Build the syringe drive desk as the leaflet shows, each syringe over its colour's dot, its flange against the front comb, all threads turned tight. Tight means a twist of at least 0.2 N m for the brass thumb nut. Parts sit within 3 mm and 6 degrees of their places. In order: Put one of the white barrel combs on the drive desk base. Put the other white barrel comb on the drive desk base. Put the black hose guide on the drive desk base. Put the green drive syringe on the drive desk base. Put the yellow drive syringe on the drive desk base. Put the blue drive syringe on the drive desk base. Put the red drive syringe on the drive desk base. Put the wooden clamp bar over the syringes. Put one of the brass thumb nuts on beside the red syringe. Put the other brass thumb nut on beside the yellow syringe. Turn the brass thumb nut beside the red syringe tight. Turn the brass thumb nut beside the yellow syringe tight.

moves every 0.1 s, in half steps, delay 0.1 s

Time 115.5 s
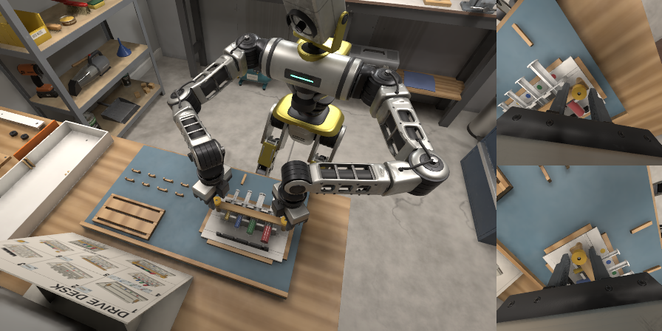C552 R478673351501600500545500590036e452632417 L528673334500600499551499414036e600620338

R500500500500396500500 L500502500500396500500
R500500500500396500500 L500500500500396500500
R500500500498396500500 L500500500500396500500
R500500500498396500500 L500500500500396500500
R500500500500394500500 L500500500500394500500
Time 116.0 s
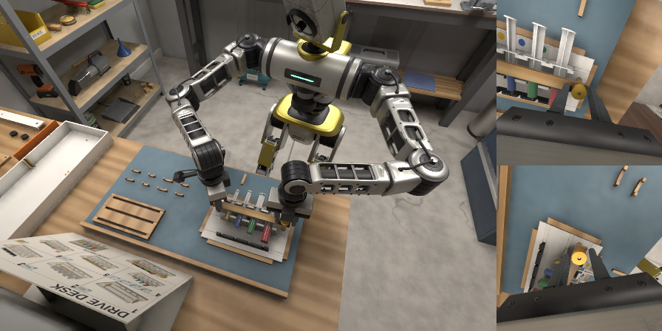C552 R478674351500600500451500587036e451629417 L529673334501600500600499495036e600621338

R500500500500394500500 L500500500500394500500
R500500500500396500500 L500500500500396500500
R500500500500396500500 L500500500500396500500e504496500
R500500500500396500500 L500500500500396500500
R500500500500396500500 L500500500500396500500
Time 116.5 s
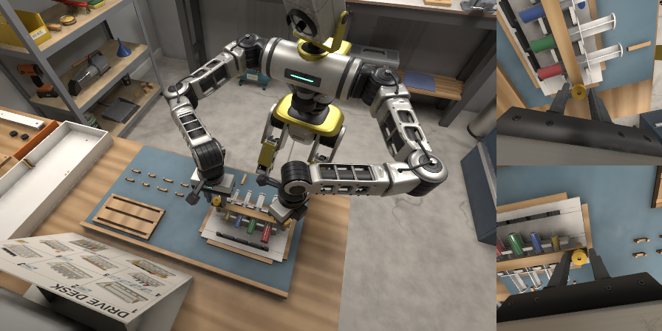C552 R478674351500600500400500508036e451627417 L529673334500600500560500580036e600622338

R500500500500396500500 L500498500500396500500
R500500500500394500500 L500500500500396500500
R500498500500394500500 L500500500500394500500
R500500500500396500500 L500500500500394500500
R500500500500396500500 L500500500500396500500
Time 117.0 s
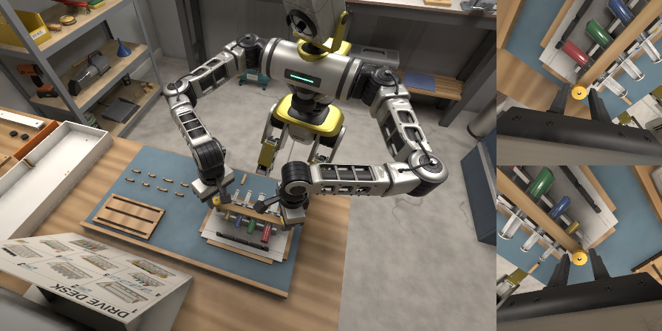C552 R478673351499600500438500421036e450625417 L528673334500600500466500594036e601623338

R500500500500396500500 L500500500500396500500
R500500500500396500500 L500500500500396498500
R500500500500396500500 L500500500500396498500
R500500500500396500500 L500500500500396500500
R500500500500396500500 L500500500500394500500
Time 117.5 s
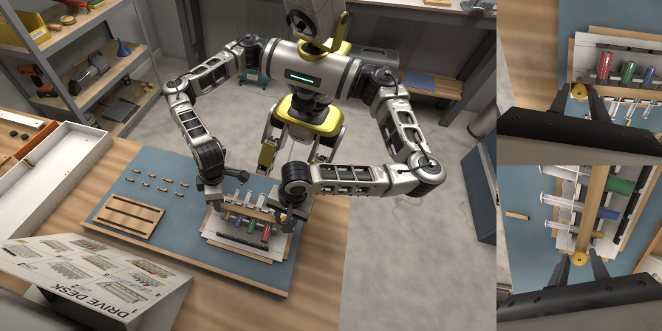C552 R478673351500600500531500405036e450624417 L528673334500600500403500525036e600624338

R500500500500394500500 L500500500500394500500e502498500
R500500500500394500500 L500500500500396500500
R500500500500396500500 L500500500500396500500
R500500500502396500500 L500500500500396500500
R500500500502402500500 L500500500500402500500
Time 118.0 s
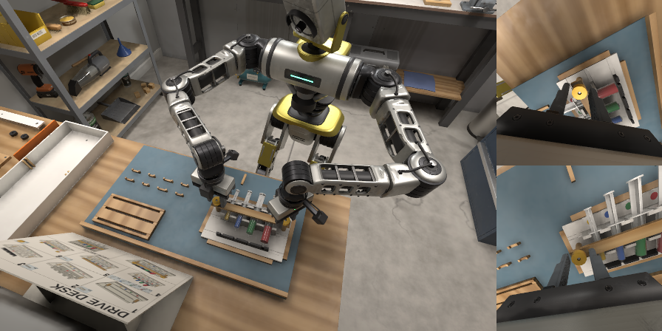C552 R478673351500600499596500473036e450623417 L529673334500600500426500433036e601624338

R500500500500438500500 L500500500500438500500
R500500500500478500464 L500502500500478500464
R498500500500498500500
L500500500
L500500500500502500500
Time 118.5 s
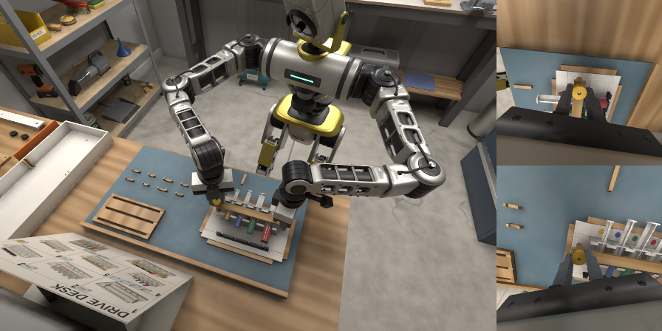C552 R478673351500600500599500510024e450622417 L528673334499600500455499410024e601625338

R500500498500510500500 L500500500500510500500
R500500498500544500500 L500500500500544500500
R500500500500582500500 L500500500500582500500
R500500500500600500500 L500500500500600500500
R500500500500604500500 L500500500500604500500
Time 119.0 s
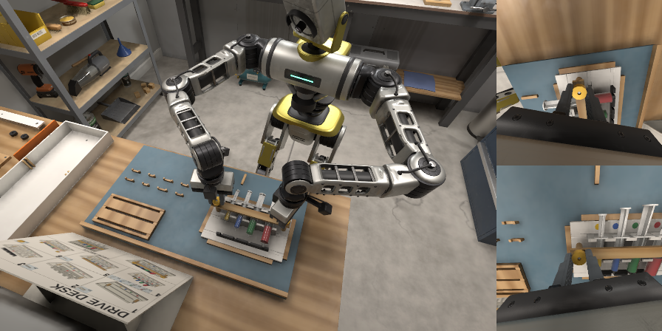C552 R478674351500600500595500469024e450623417 L528673334499600500423499437024e601624338

R500500500500604500500 L500500500500604500500
R500500500500604500500 L500500500500604500500
R500500500500606500500 L500500500500604500500
R500500500500606500500 L500500500500606500500e502492500
R500500500500604500500e502512500 L500500500500606500500
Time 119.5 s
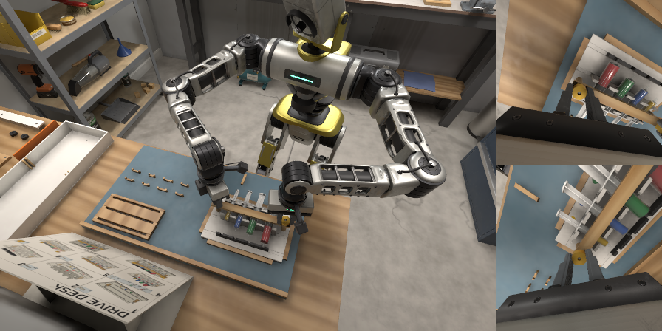C552 R478674351500600500527500404024e450624417 L528673334500600500404500528024e600623338

R500500500500604500500 L500500500500604500500
R500500500500604500500 L500500500500604500500
R500500500500604500500 L500500500500604500500
R500500500500606500500 L500500500500604500500
R500500500500606500500 L500500500500606502500
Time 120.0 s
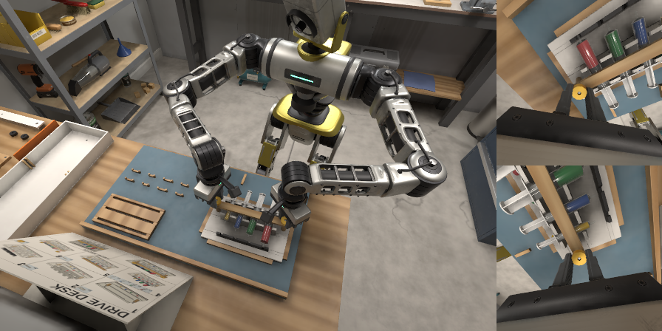C552 R478674351500600500435500424024e450626417 L528673334500600500470500595024e600623338

R500500500500604500500 L500500500500606502500
R500500500500604500500 L500500500500604500500
R500500500500606500500 L500500500500604500500
R500500500500606500500 L500500500500606500500e504494500
R500500500500604500500 L500500500500606500500
